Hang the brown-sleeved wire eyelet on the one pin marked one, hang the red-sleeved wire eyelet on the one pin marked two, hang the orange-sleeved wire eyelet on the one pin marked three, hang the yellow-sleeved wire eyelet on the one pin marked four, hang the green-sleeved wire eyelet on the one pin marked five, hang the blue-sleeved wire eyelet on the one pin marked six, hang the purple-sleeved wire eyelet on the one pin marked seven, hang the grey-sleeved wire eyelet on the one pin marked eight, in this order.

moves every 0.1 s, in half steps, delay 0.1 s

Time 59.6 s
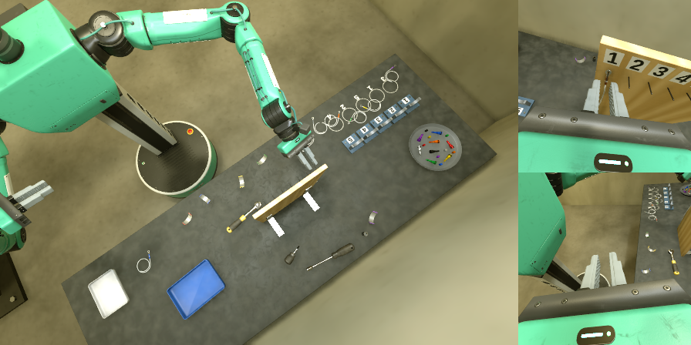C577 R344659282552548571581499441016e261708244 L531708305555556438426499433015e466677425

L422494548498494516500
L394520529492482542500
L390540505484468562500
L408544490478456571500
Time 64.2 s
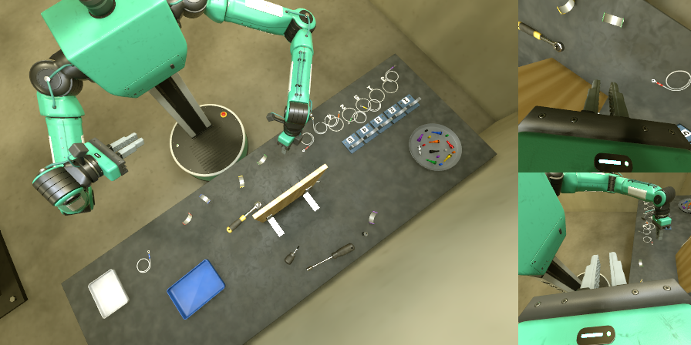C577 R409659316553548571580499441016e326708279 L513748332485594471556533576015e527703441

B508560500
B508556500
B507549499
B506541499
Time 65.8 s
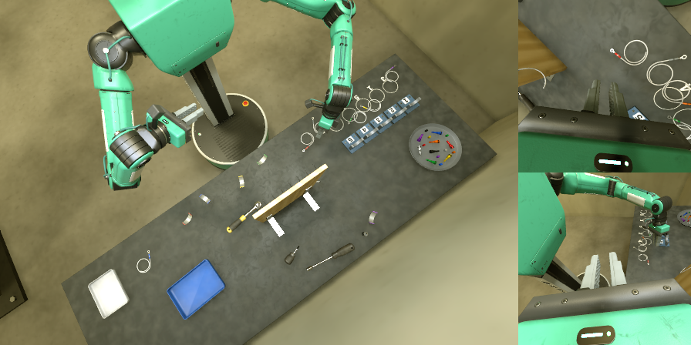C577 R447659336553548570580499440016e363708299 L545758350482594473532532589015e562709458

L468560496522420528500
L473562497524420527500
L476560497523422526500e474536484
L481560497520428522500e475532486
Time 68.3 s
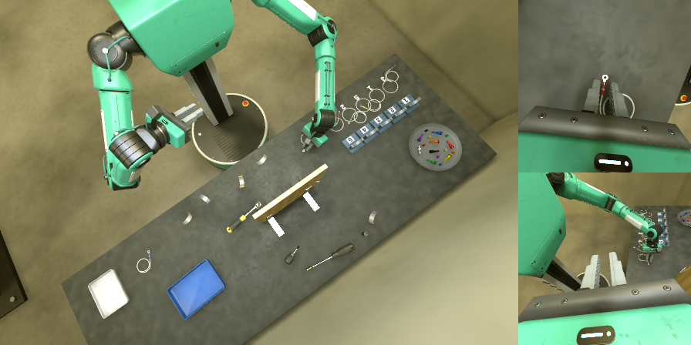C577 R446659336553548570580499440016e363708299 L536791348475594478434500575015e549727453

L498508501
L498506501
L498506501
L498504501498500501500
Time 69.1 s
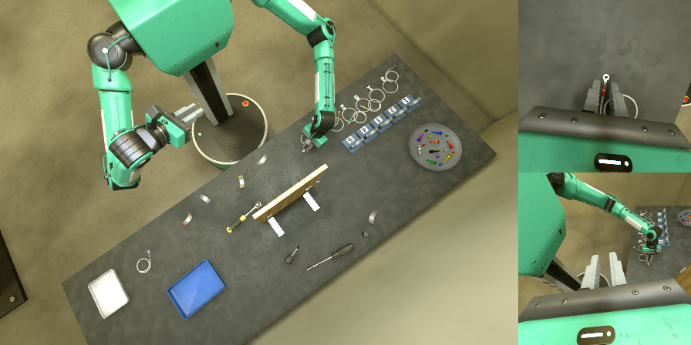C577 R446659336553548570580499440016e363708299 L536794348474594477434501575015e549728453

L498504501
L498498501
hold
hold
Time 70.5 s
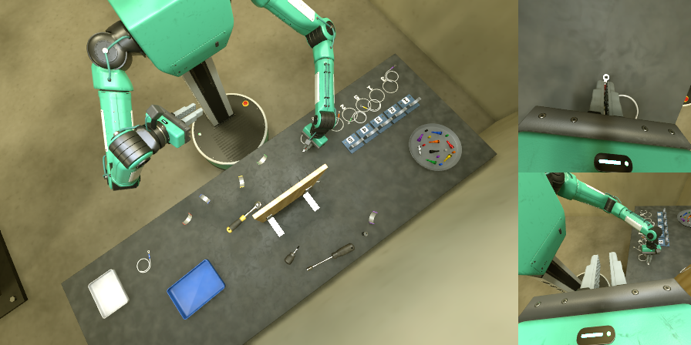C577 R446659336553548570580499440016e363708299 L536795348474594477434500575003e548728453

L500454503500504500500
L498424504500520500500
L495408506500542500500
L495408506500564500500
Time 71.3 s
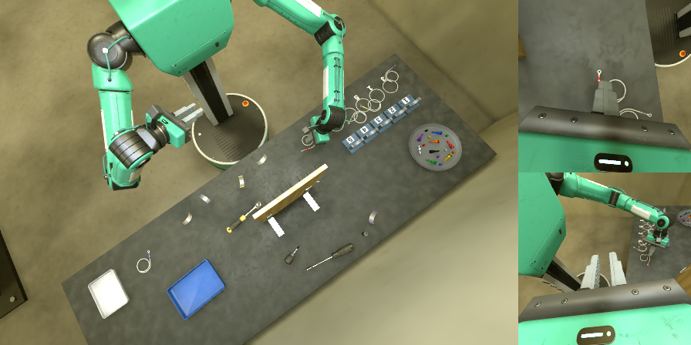C577 R446659336553548570580499440016e363708299 L536770350467594495488500599000e556717445

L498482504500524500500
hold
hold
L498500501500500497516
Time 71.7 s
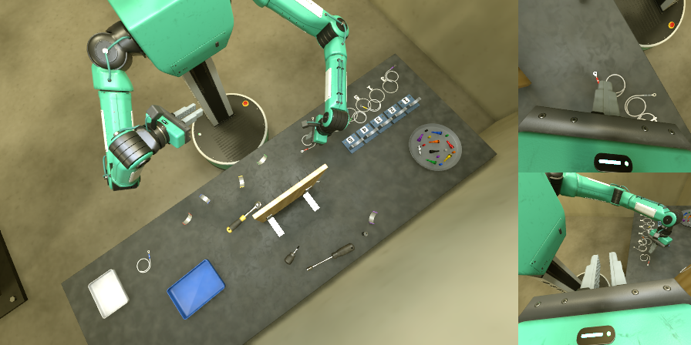C577 R446659336553548570580499440016e363708299 L536765350466594505515501599000e557714441

L498514497502496486500
L495530493506490474500
L497544492510476454500
L501548492511462439500
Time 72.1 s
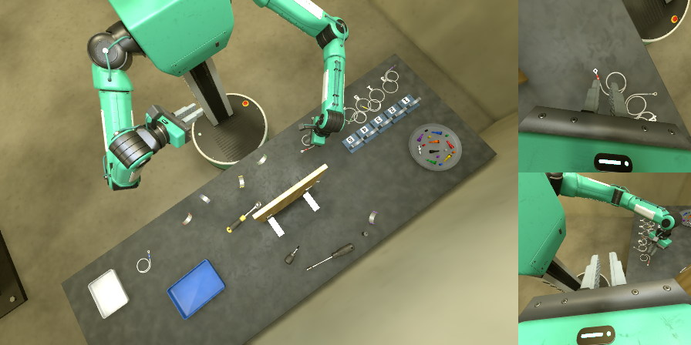C577 R446659336553548570580499440016e363708299 L535768350475597506512497599016e556715439

L503550491508454431500
L504548492504454432500
L502548496498458448500
L500548497493462466500
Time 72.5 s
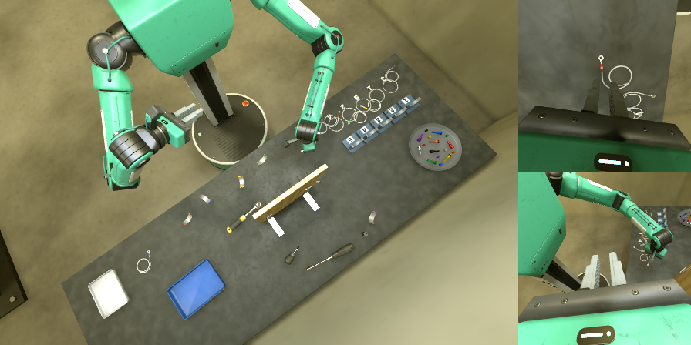C577 R446659335553548570580499440016e363708299 L536779348518598512480492598016e551718431

L500544500493476483500
L498536501
L500522503
L498506501500500500500
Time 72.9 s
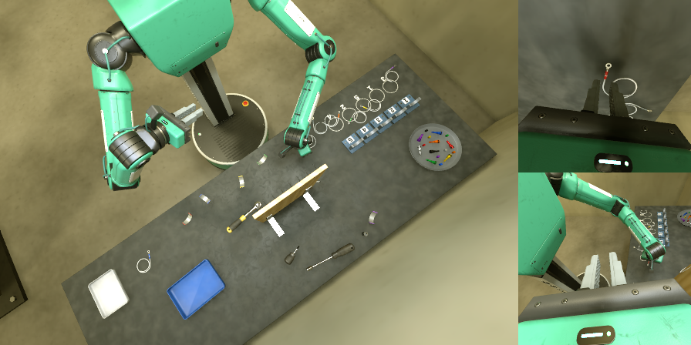C577 R446659335553547570580499440016e363708299 L536788347531594513462500592016e546724428

hold
hold
hold
L500502503e501496494
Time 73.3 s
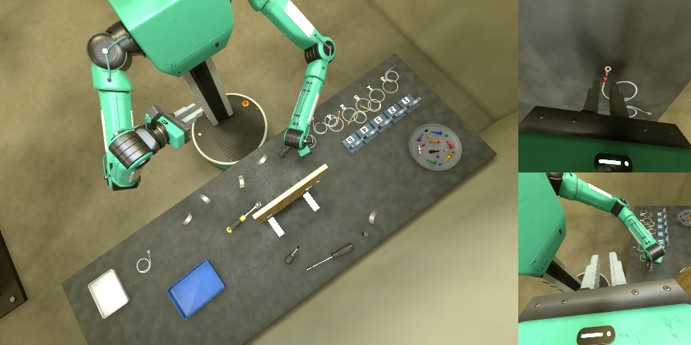C577 R446659335553547570580499440016e363708299 L536789347531594513462500592016e545724428

L500508503500502500500e501496494
L500510503
L500510503
L500508503500502500500
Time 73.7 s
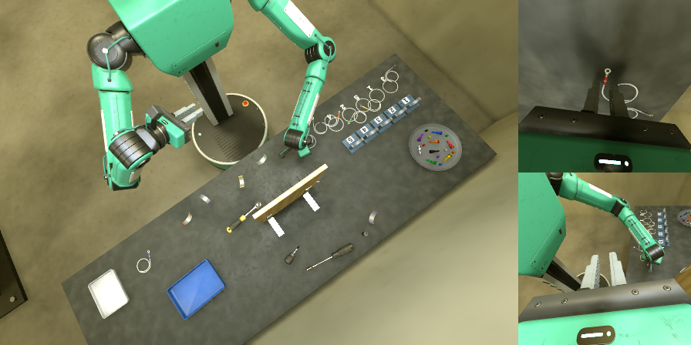C577 R446659335553547570580499440016e363708299 L536791347531594513462500593016e546724428

L500508503
L500508503
L498508501
L498508501
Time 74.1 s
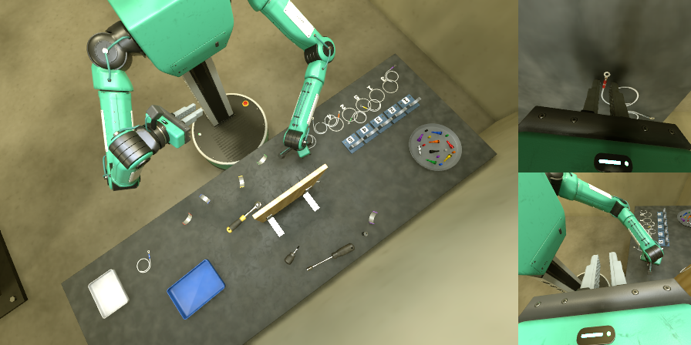C577 R446659335553547570580499440016e363708299 L536793347532594513463500593016e545724428

L500506503
L501504502
L501502502
L500502503
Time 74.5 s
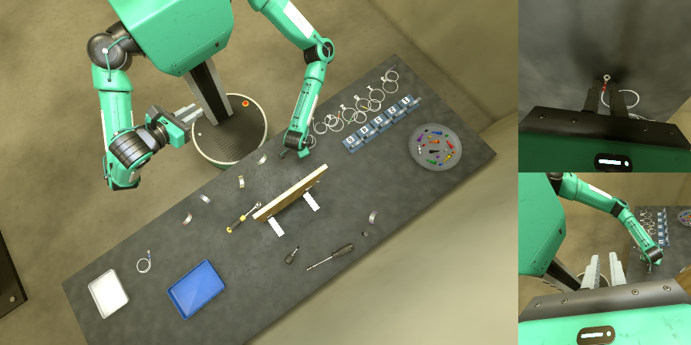C577 R446659335553547570580499440016e363708299 L536795347532594513463500593016e545725428

L500502503
L500498503
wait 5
L500498500500500500484
hold
L498500501
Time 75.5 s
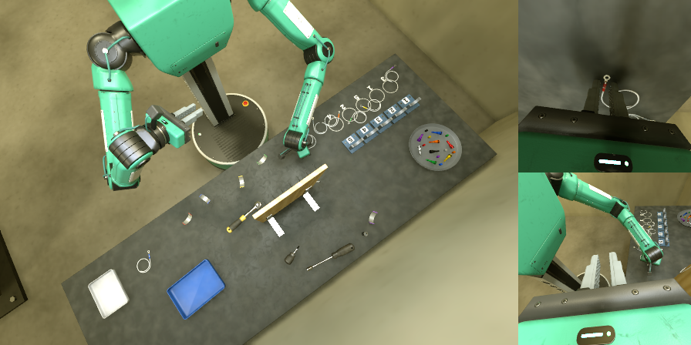C577 R446659335553547570580499440016e363708299 L536795347532594513463500593006e545725428

L500500503
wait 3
L500496503
L500478503
L500454503500504500500
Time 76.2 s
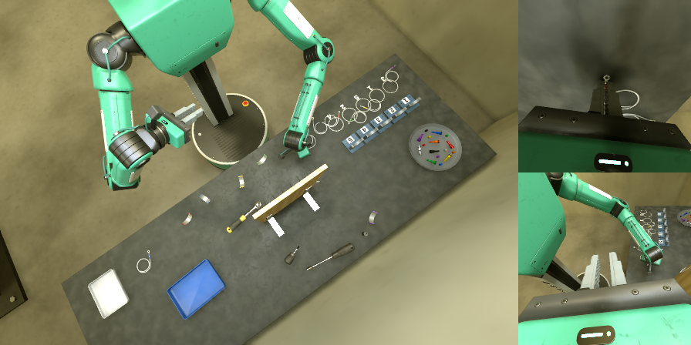C577 R446659335553547570580499440016e363708299 L536794347532594513463500593003e545725428

L501424502506520501500
L500404503513538505500e532454490
L500406503520560508500e536442485
L498420501526576509500e532442483
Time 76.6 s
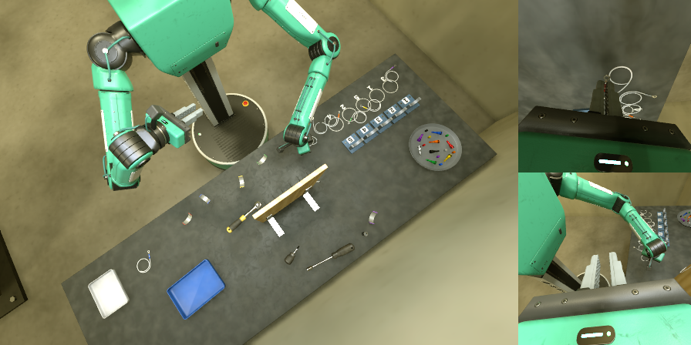C577 R446659336553547570580499440016e363708299 L536778347532594512482494598003e549719428

L500432503528584509500e527446483
L498434501530586511500e525446483
L500436503530586511500e523444484
L500436503528586509500
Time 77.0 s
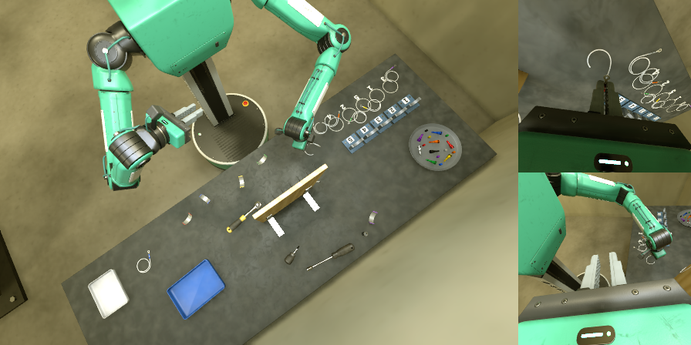C577 R446659335553547570580499440016e363708299 L536764347532594512541475588003e556708426

L500436503525586507500
L500436500522588507500
L500436497517590503500
L500438497512590499500e523444508
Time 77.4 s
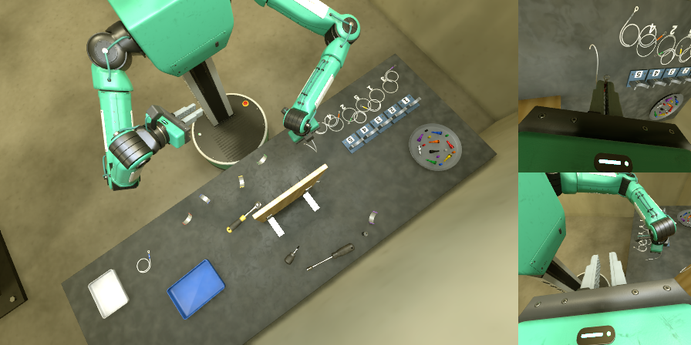C577 R446659335553547570580499440016e363708299 L536751347533594508585467540003e561696425

L499440498511588495500e522444511
L499438496509588492500e519448513
L498438494509590489500e516448513
L495438493511590485500
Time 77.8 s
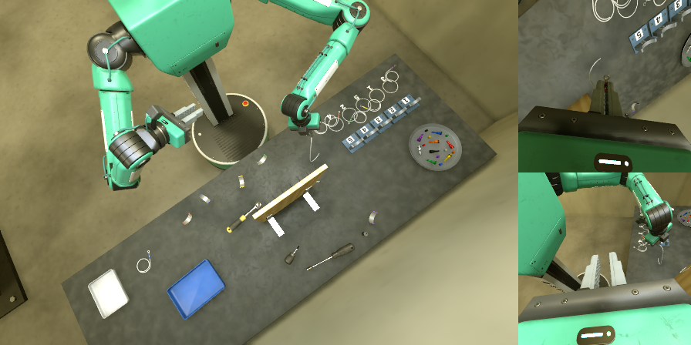C577 R446659335553547570580499440016e363708299 L536738345536593492590463479003e565685428

L495438493511588480500
L493438490511586478500
L493436490512586475500
L489438488513584469500
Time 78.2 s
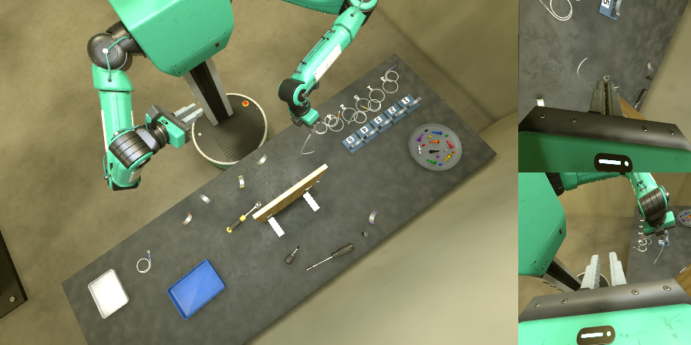C577 R446659336553547570580499440016e363708299 L536726343539589475553457427003e568675432

L486440488512582465500e506446505
Re501500502 L484440484513582462500
L480440482514580461500e499450498
L474442477514578456500
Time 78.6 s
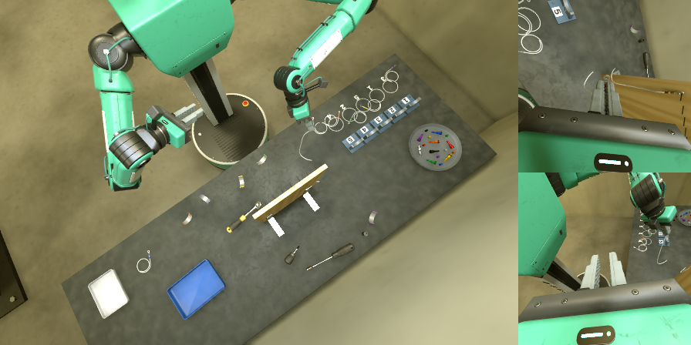C577 R446658335553547571580499440016e364708299 L533713340541582460491460409003e570663433

L467454474512576455500
L463458465512576450500
L453470457509572447500
L444480444504566446500
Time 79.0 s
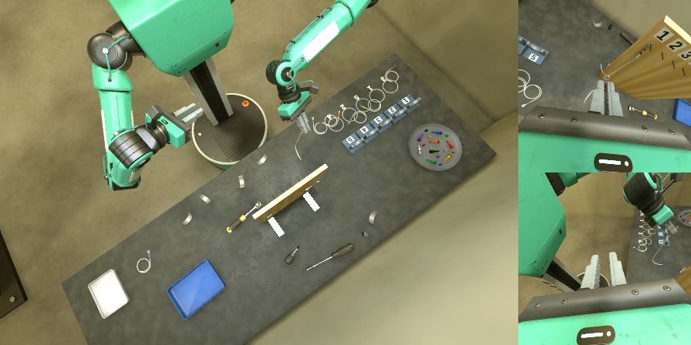C577 R446659336553548570580499440016e363708299 L526704333540573445434481427003e569655431

L444492420491552455500
L457502403478534469500e472510432
L484510411480518485500
L508514431
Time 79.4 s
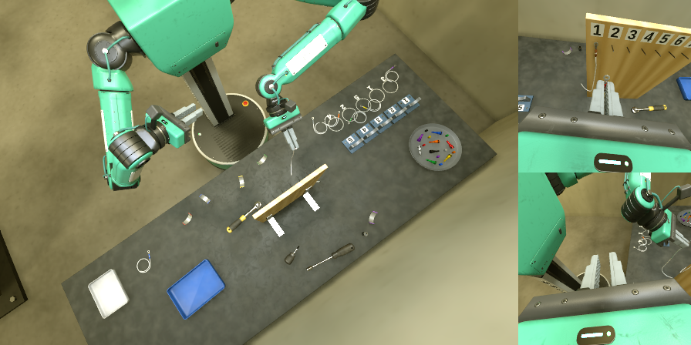C577 R446659335553547570580499440016e363708299 L517703315539556427412500453003e564652418

L522514455496502501500
L521512471
L514506488
L505502497
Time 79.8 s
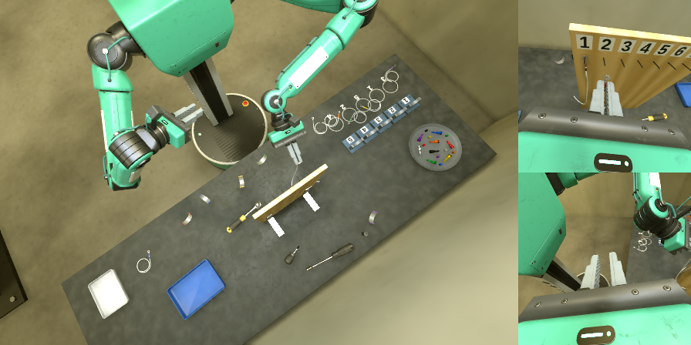C577 R446659336553548570580499440016e363708299 L520706306538554425411500455003e562655413

L501498502
hold
hold
hold
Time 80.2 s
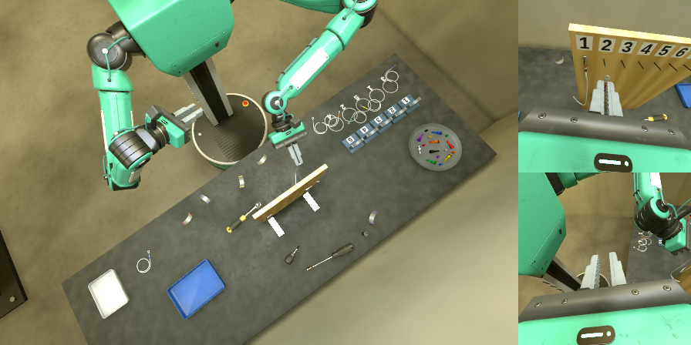C577 R446659335553547570580499440016e363708299 L521706305538554425411500455003e562656413

hold
hold
hold
hold
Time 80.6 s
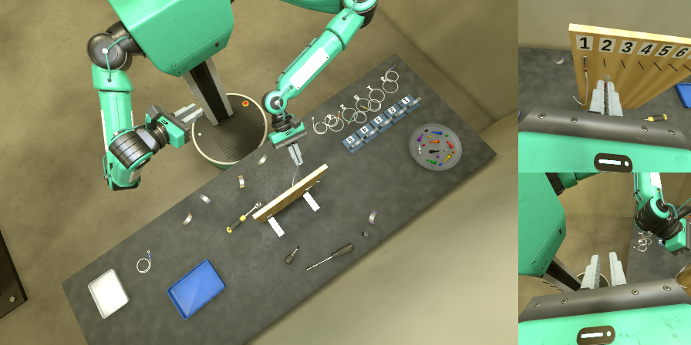C577 R446659335553547570580499440016e363708299 L521706305538554425411500455003e562656413

hold
hold
hold
hold
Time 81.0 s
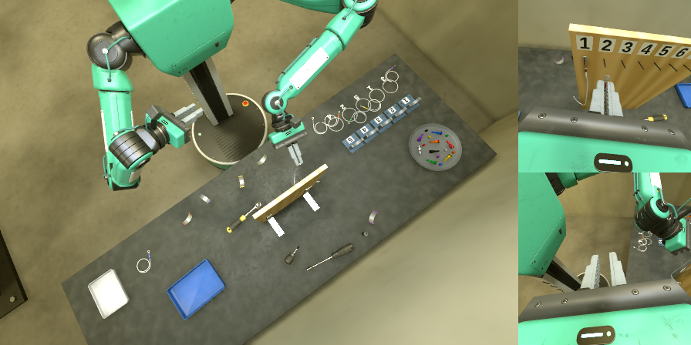C577 R446659335553547570580499440016e363708299 L521706306538554425411500455003e562656413

hold
hold
hold
hold
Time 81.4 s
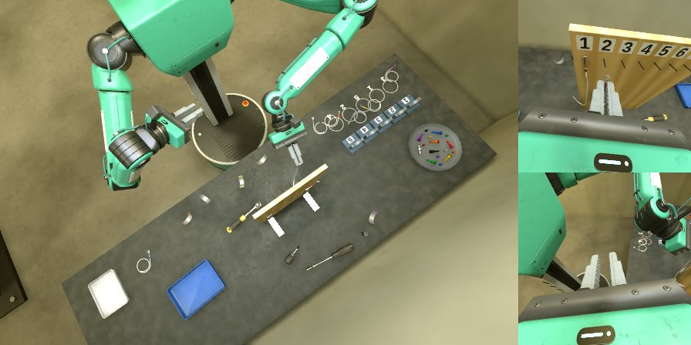C577 R446659335553547570580499440016e363708299 L521706306538554425411500455003e562656413

hold
hold
hold
hold
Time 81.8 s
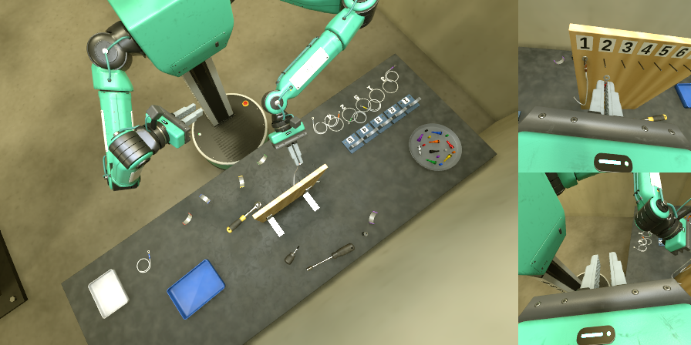C577 R446659335553547570580499440016e363708299 L521706306538554425411500455003e562656413

hold
hold
hold
hold
